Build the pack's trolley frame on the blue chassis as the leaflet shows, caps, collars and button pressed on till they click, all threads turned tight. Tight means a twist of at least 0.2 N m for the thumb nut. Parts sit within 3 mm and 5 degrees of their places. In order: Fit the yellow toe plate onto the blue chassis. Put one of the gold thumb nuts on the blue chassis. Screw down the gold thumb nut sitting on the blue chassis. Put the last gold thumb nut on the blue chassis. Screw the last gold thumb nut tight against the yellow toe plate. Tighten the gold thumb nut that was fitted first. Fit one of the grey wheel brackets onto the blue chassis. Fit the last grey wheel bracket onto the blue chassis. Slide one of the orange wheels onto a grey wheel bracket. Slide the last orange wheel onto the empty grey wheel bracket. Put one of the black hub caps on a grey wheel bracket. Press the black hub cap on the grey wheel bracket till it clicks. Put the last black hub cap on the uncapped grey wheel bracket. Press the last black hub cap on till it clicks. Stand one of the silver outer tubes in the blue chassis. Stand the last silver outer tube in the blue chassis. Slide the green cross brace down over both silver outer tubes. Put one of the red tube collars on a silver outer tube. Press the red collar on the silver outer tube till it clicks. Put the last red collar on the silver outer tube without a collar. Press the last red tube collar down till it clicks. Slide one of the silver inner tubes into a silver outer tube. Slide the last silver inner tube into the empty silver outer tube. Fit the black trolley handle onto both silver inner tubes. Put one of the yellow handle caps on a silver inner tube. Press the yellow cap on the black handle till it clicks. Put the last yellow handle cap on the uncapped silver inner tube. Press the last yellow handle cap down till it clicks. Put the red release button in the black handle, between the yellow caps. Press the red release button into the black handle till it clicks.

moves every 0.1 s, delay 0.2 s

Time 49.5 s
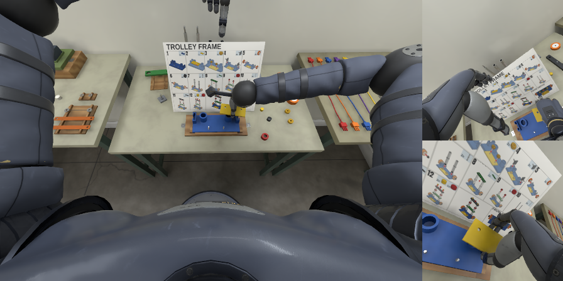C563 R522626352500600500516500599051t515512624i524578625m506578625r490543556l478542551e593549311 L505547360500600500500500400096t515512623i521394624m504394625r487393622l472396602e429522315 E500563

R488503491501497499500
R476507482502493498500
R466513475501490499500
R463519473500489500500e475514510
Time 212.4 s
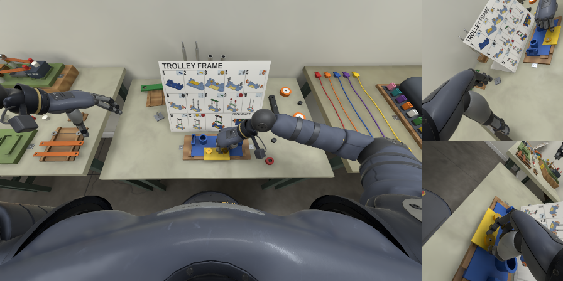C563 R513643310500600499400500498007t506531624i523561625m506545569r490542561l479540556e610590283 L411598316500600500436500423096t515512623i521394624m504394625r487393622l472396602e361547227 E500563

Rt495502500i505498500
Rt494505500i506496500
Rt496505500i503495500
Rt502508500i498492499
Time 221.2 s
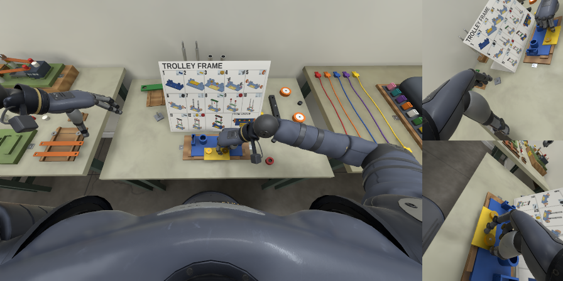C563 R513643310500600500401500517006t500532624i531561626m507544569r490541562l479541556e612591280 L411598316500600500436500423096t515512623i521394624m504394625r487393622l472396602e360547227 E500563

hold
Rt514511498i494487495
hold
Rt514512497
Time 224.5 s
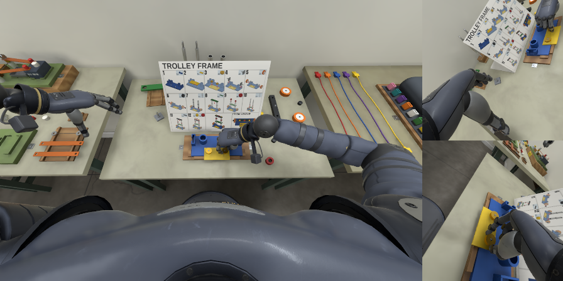C563 R513643310500600500401500517004t503533624i526560625m507544569r490541562l479541556e612591280 L411598316500600500436500423096t515512623i521394624m504394625r487393622l472396602e360547227 E500563

Rt508494500i491506500
Rt512495500i489504500
Rt499500500i501500500
Rt500500501i499500500m500500502r500500501
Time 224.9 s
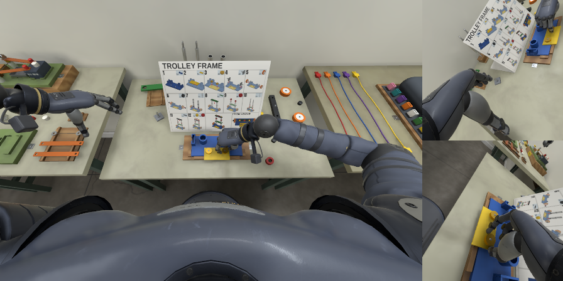C563 R513643310500600500401500517012t506528624i524566625m507544569r490541562l479541556e612591280 L411598316500600500436500423096t515512623i521394624m504394625r487393622l472396602e360547227 E500563

Rt504499500i497501500m499500505r500499503l500500502
Ri493502500
R500500500500502500500t505498500r500500502
R500500500500506499500m500500501r500500502l500499501
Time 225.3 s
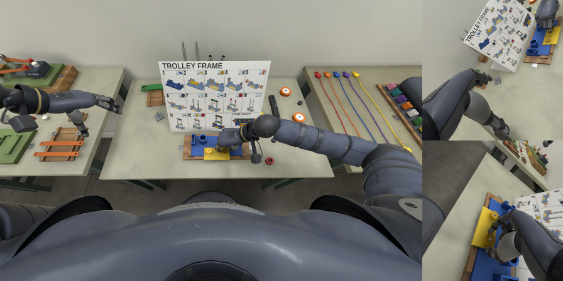C563 R513643310500600500401500517014t508526624i521567625m507544570r490541562l479541556e612591280 L411598316500600500436500423096t515512623i521394624m504394625r487393622l472396602e360547227 E500563

R500500500500509499500
R500500500500511500500
R500500500500510500500l500499501
hold
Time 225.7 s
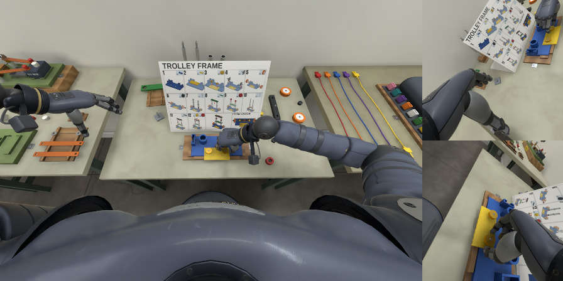C563 R513643310501600500403501525018t515524624i515569625m506543574r490540566l479540559e612592279 L411598316500600500436500423096t515512623i521394624m504394625r487393622l472396602e360547227 E500563

hold
hold
Rt500505500i499495500
hold
Rt500505500i500495500
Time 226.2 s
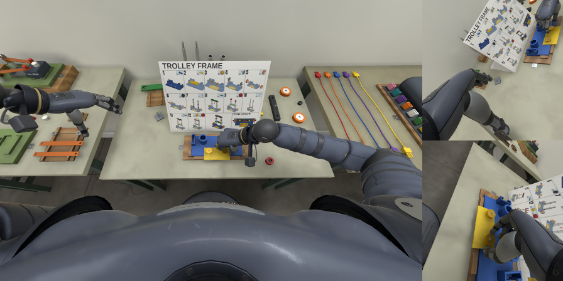C563 R513643310500600500406500533018t515524624i515569625m506543574r490540566l478539559e612593277 L411598316500600500436500423096t515512623i521394624m504394625r487393622l472396602e360547227 E500563

Rt500504500i501494500
Rt500502499i500496499
Rt501508498i501490497m500500498r500500498l501500499
R500500500t501515496i502485495m500500497r500500497l501500497
Rt502517495i503483494m500500497
Rt502518495m500500497r500500497l501500497
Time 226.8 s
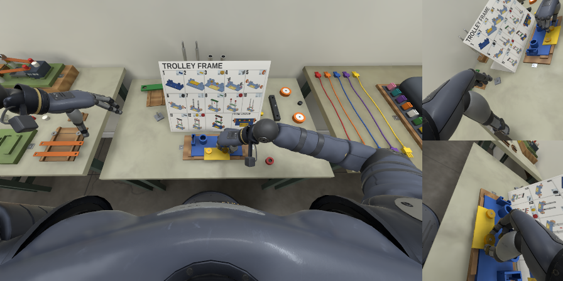C563 R513643310500600500406500533011t515528624i515565626m506543574r490540566l478539559e612593277 L411598316500600500436500423096t515512623i521394624m504394625r487393622l472396602e361547227 E500563

Ri503483495m500500497r500500497l501501497
Rm500500497r500500497
Rm500500497r500500497l500500498
Rm500500497r500500497l500500498
hold
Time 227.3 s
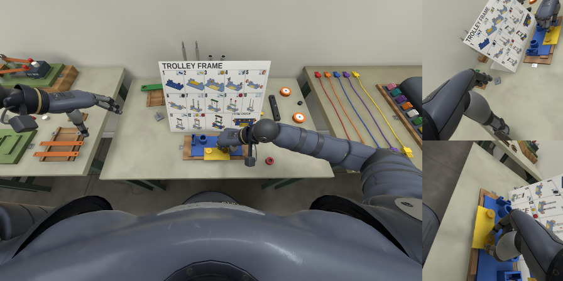C563 R513643310501600500406501533010t515529624i516564625m506544569r491540561l479540555e612593277 L411598316500600500436500423096t515512623i521394624m504394625r487393622l472396602e360547227 E500563

Ri502483494m500500497r500501498l500501498
hold
hold
Rm500501498r499501499l500501499
hold
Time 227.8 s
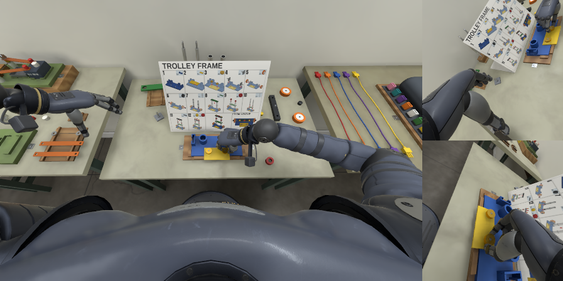C563 R513643310500600500406500533010t515529624i515564625m506544565r491540558l479541552e612593277 L411598316500600500436500423096t515512623i521394624m504394625r487393622l472396602e360547227 E500563

hold
Rr500501499
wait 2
Rt501512496i502488496m500500501r500499501l500500501
Rt500498500i500502500m500500502r500499502
Rt499495500i501505500m500500503r500499503l500499502
Rt494497500i505503500r500500503l501499502
Rt489501500i511499500m500500502l501499502
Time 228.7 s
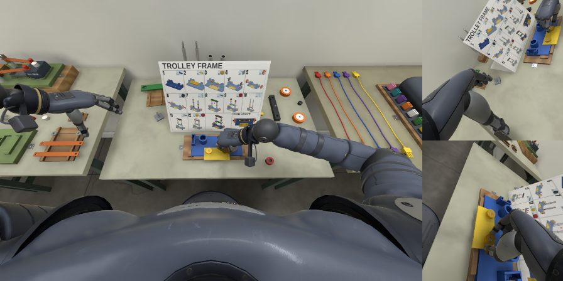C563 R513643310501600500406501533012t515528624i515565625m506545564r490541558l478541552e612593277 L411598316500600500436500423096t515512623i521394624m504394625r487393622l472396602e360547227 E500563

Rt486505500i514495500m500500502r500500502
Rt489508500i511493500l500500501
Rt497510500i503491499m500500502l500500501
Rt507514499i495486497r500500501l500500501
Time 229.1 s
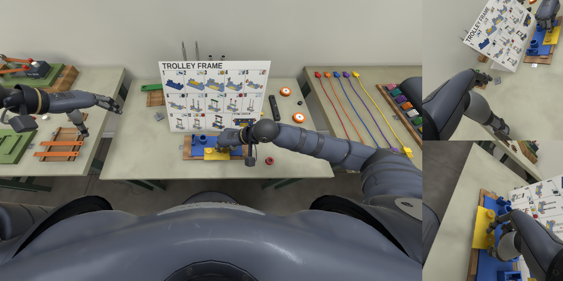C563 R513643310500600500406501533011t503528624i528564626m506545567r490541561l479540554e612593277 L411598316500600500436500423096t515512623i521394624m504394625r487393622l472396602e360547227 E500563

Rt513517497i491483494
Rt515510498i492487495r500500501
Rt515510498m500500501l501500501
Rt515511498
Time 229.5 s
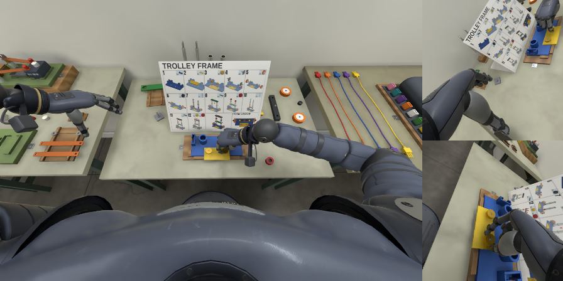C563 R513643310500600500406501533001t502536624i528558625m506545569r490541562l478540555e612593278 L411598316500600500436500423096t515512623i521394624m504394625r487393622l472396602e360547227 E500563

Rt515512497r500500501
Rt516513496i495486494
Ri494486494
Rt516514495i494485493
Rt516515495
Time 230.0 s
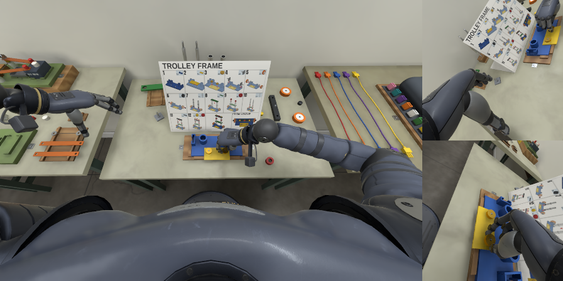C563 R513643310500600500405500533003t503534624i525560626m506545569r490541563l479540556e612593278 L411598316500600500436500423096t515512623i521394624m504394625r487393622l472396602e361547227 E500563

Rt517516495
Rt510497501i497502500
Rt509494501i498505500
Rt508493501i498506500
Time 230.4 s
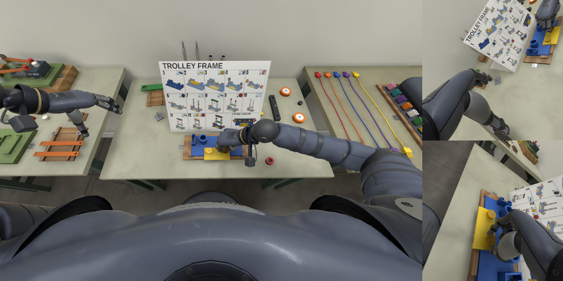C563 R513643310500600500405500532006t503532623i521562625m506545569r490541563l479540556e612593278 L411598316500600500436500423096t515512623i521394624m504394625r487393622l472396602e361547227 E500563

R500500499500501500500t500496501i502503500
Rt494500500i507499500
Rt489505500i510495500
Rt489507500i510493500
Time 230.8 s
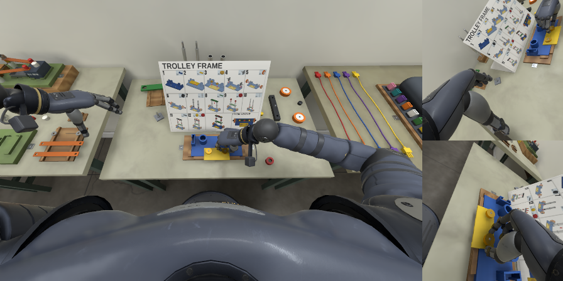C563 R513643310500600500406500533016t511525624i519568626m506545569r490541563l479540556e612593277 L411598316500600500436500423096t515512623i521394624m504394625r487393622l472396602e360547227 E500563

Rt495508500i505493499
Rt505512499i498489497
Rt512516498i492484495
Rt513516497i491483494
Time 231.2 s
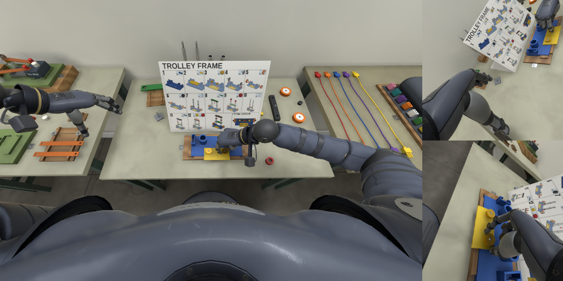C563 R513643310500600500406500533007t499531625i531561626m506545569r490541563l479540556e612593277 L411598316500600500436500423096t515512623i521394624m504394625r487393622l472396602e360547227 E500563

Rt515510499i493487496
hold
Rt515511498
Rt514512497i494487494
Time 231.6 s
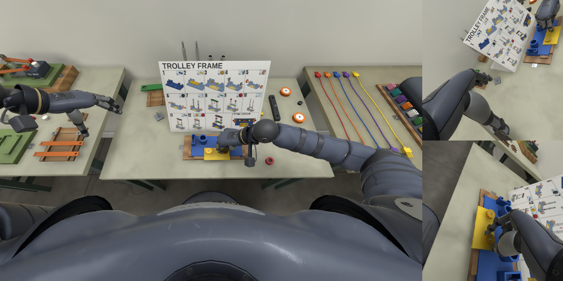C563 R513643310500600500406500533002t503535625i527559626m506545569r490541563l479540556e612593277 L411598316500600500436500423096t515512623i521394624m504394625r487393622l472396602e360547227 E500563

Ri494486494
Rt515513497i494486494
Rt515513496
Rt515514496i495486494
hold
Rt503496501i500503500
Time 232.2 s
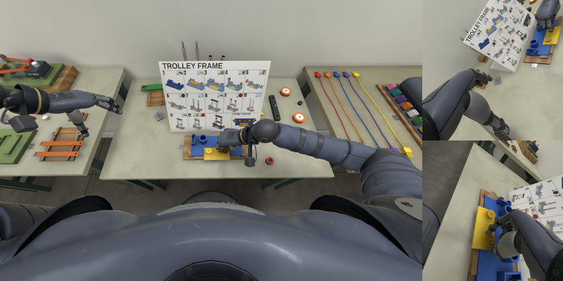C563 R513643310500600500406500533004t503533624i524560626m506545569r490541563l479540556e612593277 L411598316500600500436500423096t515512623i521394624m504394625r487393622l472396602e361547227 E500563

Rt502494501i502505500
Rt501495501
Rt498498500i504501500
Rt495502500i505498500
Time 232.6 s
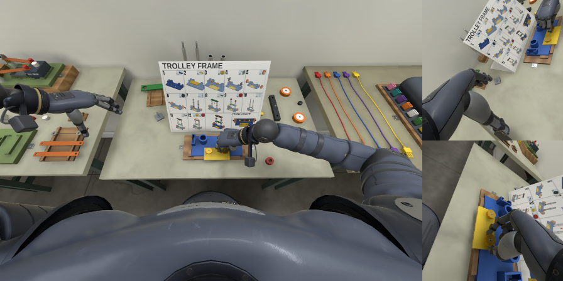C563 R513643310500600500406500533007t504531624i523562626m506545569r490541563l479540556e612593277 L411598316500600500436500423096t515512623i521394624m504394625r487393622l472396602e361547227 E500563

Rt494504500i506496500
Rt496506500i503495500
Rt502509499i498491498
Rt510514499i493486496
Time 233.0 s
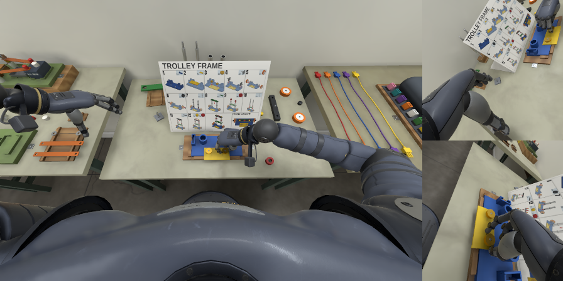C563 R513643310500600500406500533010t501530625i530564626m506545569r490541563l479540556e612593277 L411598316500600500436500423096t515512623i521394624m504394625r487393622l472396602e360547227 E500563

Rt514516497i491483494
Rt515510499i493487496
hold
Ri495487495
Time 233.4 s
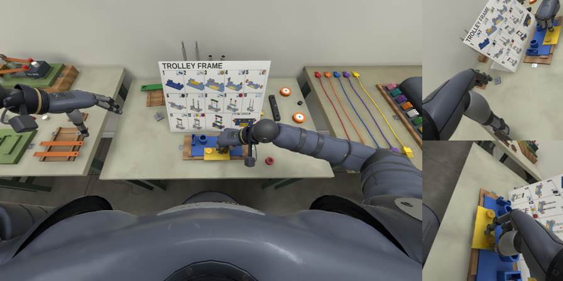C563 R513643310500600500406500533001t502536625i528558625m506545569r490541563l479540556e612593277 L411598316500600500436500423096t515512623i521394624m504394625r487393622l472396602e360547227 E500563

Rt514511498
hold
hold
Rt515512497i495487494
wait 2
Rt500499500i500501500
Rt498496500i502503500
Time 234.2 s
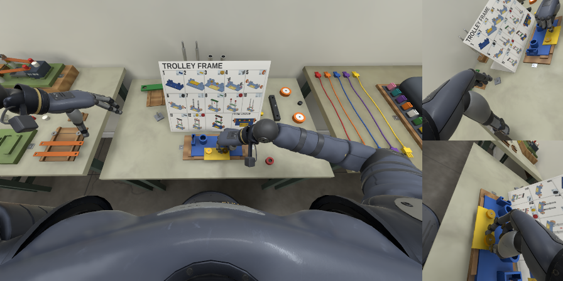C563 R513643310500600500406500533003t504534624i526560625m506545569r490541563l479540556e612593277 L411598316500600500436500423096t515512623i521394624m504394625r487393622l472396602e360547227 E500563

Ri503504500
Rt498498501i503502500
Rt497500500i502500500
Rt497502500i503498500
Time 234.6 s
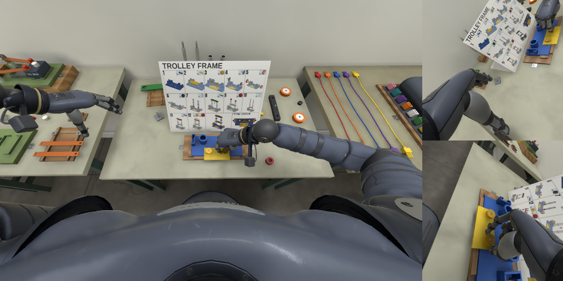C563 R513643310500600500406500533008t502531624i528562625m506545569r490541563l479540556e612593277 L411598316500600500436500423096t515512623i521394624m504394625r487393622l472396602e360547227 E500563

Ri502497500
Rt501505500i499495499
Rt508511499i494489497
Rt513516498i491484495
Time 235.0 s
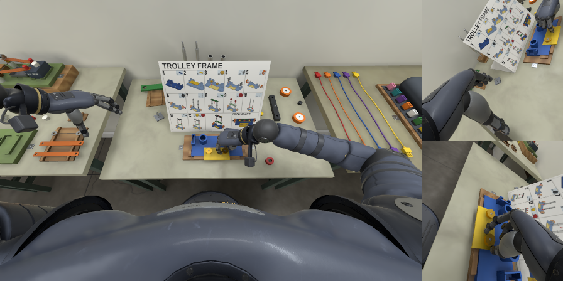C563 R513643310500600500406500533006t499532624i531561626m506545569r490541563l479540556e612593277 L411598316500600500436500423096t515512623i521394624m504394625r487393622l472396602e360547227 E500563

Rt516511499i493486496
Ri494487496
hold
hold
hold
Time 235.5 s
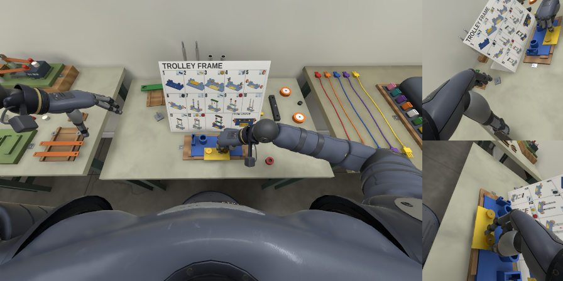C563 R513643310500600500406500533002t503535625i528559626m506545569r490541563l479540556e612593277 L411598316500600500436500423096t515512623i521394624m504394625r487393622l472396602e360547227 E500563

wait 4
Rt511515496i494484493
Rt506509498i497490496
Rt499500500i501499499
Rt497497500i504503500
Rt499495500i500505500
Rt506493500i495507500
Rt512492500i489507500
Rt513494500i487505500
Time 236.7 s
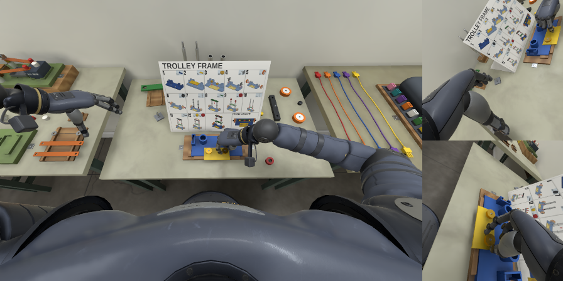C563 R513643310500600500406500533006t500532624i530561626m506545569r490541563l479540556e612593277 L411598316500600500436500423096t515512623i521394624m504394625r487393622l472396602e360547227 E500563

Rt499501500i501499500
Rt502500500i497501500m500499504r500500502l500499501
Rt504499500i497501500m500499505l500500502
Rt506498500i495501500l500500502
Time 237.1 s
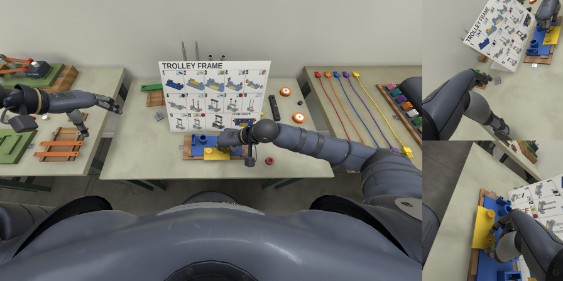C563 R513643310500600500406500533016t512526624i518568626m506545569r490541563l479540556e612593277 L411598316500600500436500423096t515512623i521394624m504394625r487393622l472396602e360547227 E500563

R500500500500503500500t503498500i497502500r500500502l500500502
R501500500500508500500
R501500500500511500500
R500500499500512500500
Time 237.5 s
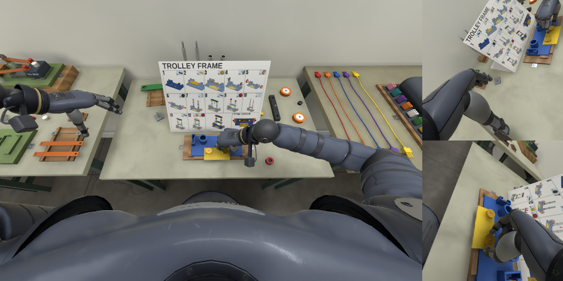C563 R513643310501600500406500535016t515525625i516569626m506544574r490541565l479540558e612594277 L411598316500600500436500423096t515512623i521394624m504394625r487393622l472396602e360547227 E500563

R500500500500508500500l500500501
R500500500
hold
hold
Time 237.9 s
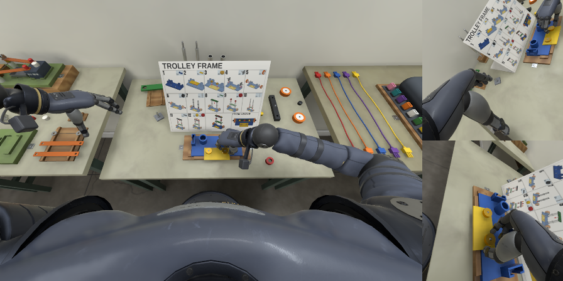C563 R514643310500600500413500549018t515524625i515570626m506544574r490541566l479539559e611596275 L411598316500600500436500423096t515512623i521394624m504394625r487393622l472396602e360547227 E500563

Rt501506500i500494500
hold
Ri500493500
Rt500501499i500497499
Rt500507498i501491497m500500499r500500499l500500499
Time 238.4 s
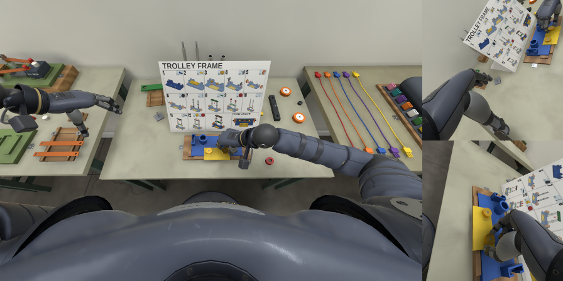C563 R514643310500600500413500549012t515528625i515566626m506544574r490541566l479539560e611596275 L411598316500600500436500423096t515512623i521394624m504394625r487393622l472396602e360547227 E500563

Rt501514496i502485495m500500497r500500497l500500497
Rt502518495i503482494l501500497
Rm500500497r500500497
Rm500500497r500500497l501501498
Rm500500497l500500498
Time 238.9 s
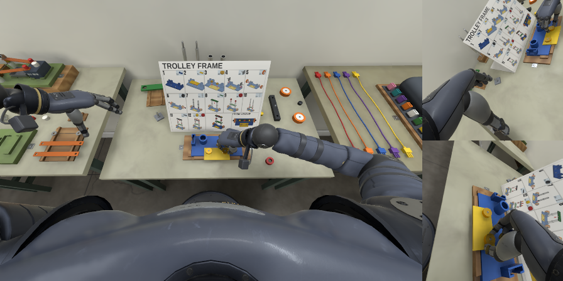C563 R514643310500600500413500549009t515530624i516564625m507544571r491540563l479539557e611596275 L411598316500600500436500423096t515512623i521394624m504394625r487393622l472396602e360547227 E500563

Rm500500497r499500497l500500498
Rm500500497r499500497l500500498
hold
Rm500500497r500501497l500501498
hold
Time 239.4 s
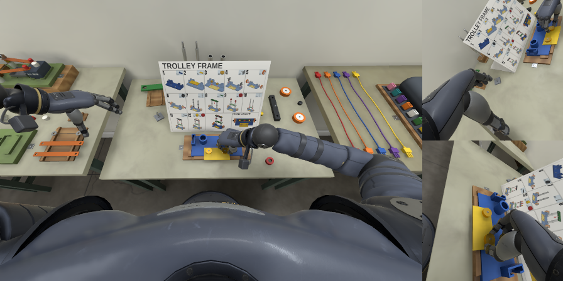C563 R514643310500600500413500549010t515530624i516564625m507544568r490540560l479540554e611596274 L411598316500600500436500423096t515512623i521394624m504394625r487393622l472396602e360547227 E500563

Rm500500497l500501498
hold
Rm500501498r500501499
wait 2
Rt502514496i502487496m500500501r500500501l500500501
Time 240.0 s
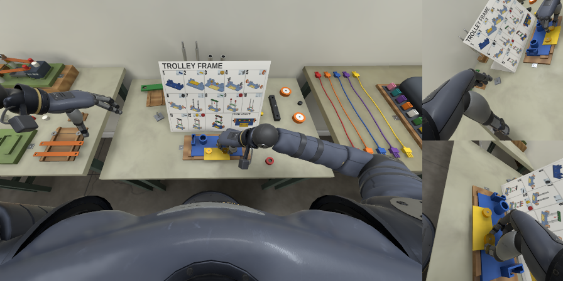C563 R514643310500600500413500549010t515530624i516564625m507545563r490542556l478541551e611596274 L411598316500600500436500423096t515512623i521394624m504394625r487393622l472396602e360547227 E500563

Rt500499500i500501500m500499502r500499502
Rt499495500i501505500m500499503r500499503l500499502
Rt495496500i505504500m500499503l501499502
Rt489500500i510500500m500500503r500500502l501499502
Rt485505500i513495500r500500502
Rt487508500i511493500m500500502l500500501
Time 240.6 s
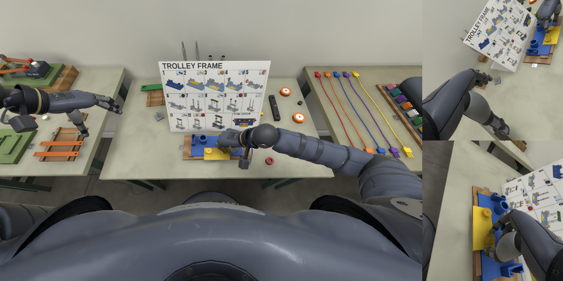C563 R514643310500600500413500549015t512526624i519568625m507544566r490541559l478540554e611596275 L411598316500600500436500423096t515512623i521394624m504394625r487393622l472396602e360547227 E500563

Rt497510500i504491499l500500501
Rt508514499i496486497r500500501l500500501
Rt514517497i491483494m500500501
Rt515510499i492487496r500500501
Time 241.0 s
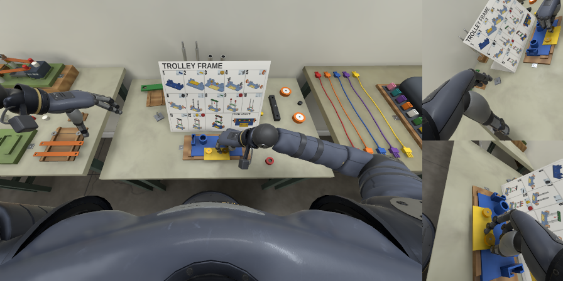C563 R514643310500600500413500549003t500534625i531560625m507544568r490541561l478540555e611596275 L411598316500600500436500423096t515512623i521394624m504394625r487393622l472396602e360547227 E500563

Rt514510498l500500501
Rt515510498i494487495
R500500501500501500500t515511497i494487494m500500501r500500501
Rt516512497i494486494
Rt516513496i493486494
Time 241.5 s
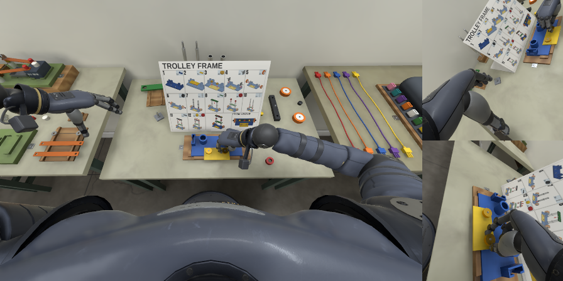C563 R513643310500600500413500548001t503536624i527559626m507544569r490541562l478540556e611596275 L411598316500600500436500423096t515512623i521394624m504394625r487393622l472396602e360547227 E500563

Rt517514496
Rt517514495
Ri496485494
R502499501501501500500t510497501i496503500
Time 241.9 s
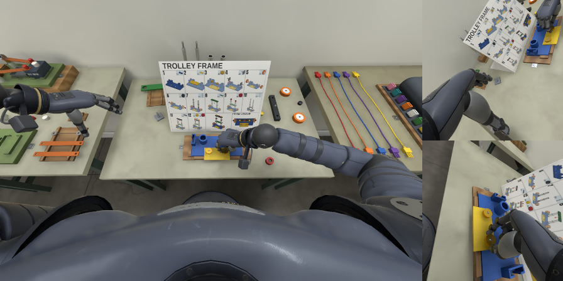C563 R513643310500600499413500549004t502534624i523561626m507544570r490541563l478540556e611597275 L411598316500600500436500423096t515512623i521394624m504394625r487393622l472396602e361547227 E500563

Rt509494501i497506500
Rt506493501i500506500
Rt501496500i503503499
Rt494500500i507500500
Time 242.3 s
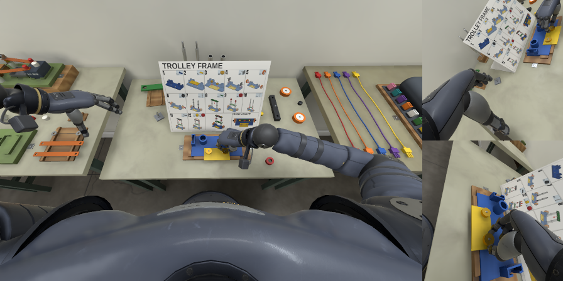C563 R514643310500600500413500549009t508530624i519565626m507544570r490541563l478540556e611596274 L411598316500600500436500423096t515512623i521394624m504394625r487393622l472396602e360547226 E500563

Rt489504500i510496500
Rt489507500i510493500
Rt495508500i505492500
Rt504511499i498489498
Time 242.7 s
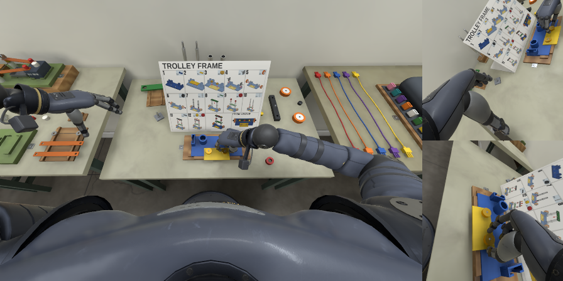C563 R514643310500600500413500549013t505527624i526567626m507544570r490541563l478540556e611596274 L411598316500600500436500423096t515512623i521394624m504394625r487393622l472396602e361547227 E500563

Rt512515498i492485495
Rt514516497i491483494
Rt515510499i493487495
hold
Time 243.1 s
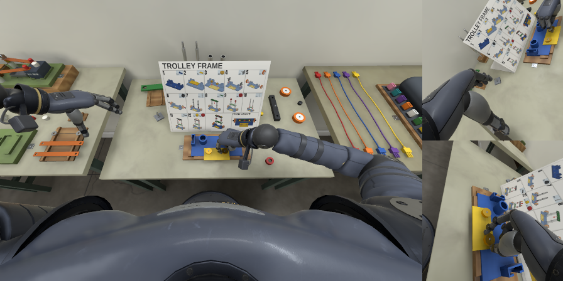C563 R514643310500600500413500549000t502537624i530559625m507544570r490541563l478540556e611596274 L411598316500600500436500423096t515512623i521394624m504394625r487393622l472396602e361547227 E500563

Rt514510498i493487495
Rt514511497
Ri493486494
Rt515512497i494486494
Rt516513497
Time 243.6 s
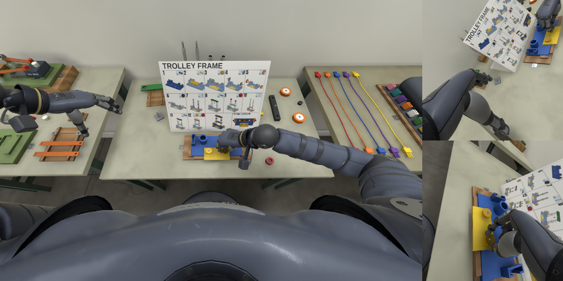C563 R513643310500600500413500549002t503535624i526560626m507544570r490541563l478540556e611596274 L411598316500600500436500423096t515512623i521394624m504394625r487393622l472396602e360547227 E500563

Rt516513496
Ri496486494
Rt510511497i497488495
Rt506501500i500498498
Rt503493501i502505500
Rt505493501i501506500
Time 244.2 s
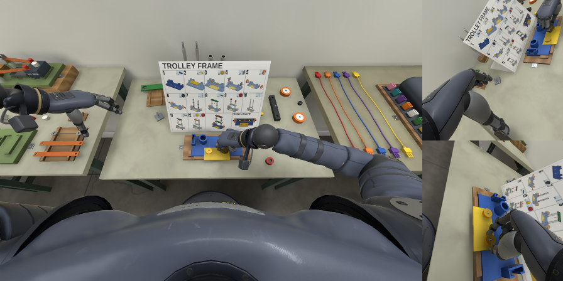C563 R513643310500600500413500549004t502534623i523562625m507544570r490541563l478540556e611596274 L411598316500600500436500423096t515512623i521394624m504394625r487393622l472396602e361547227 E500563

Rt506494501i497505500
Rt507496500i494503500
Rt508498500i493502500
Rt499500500i501500500
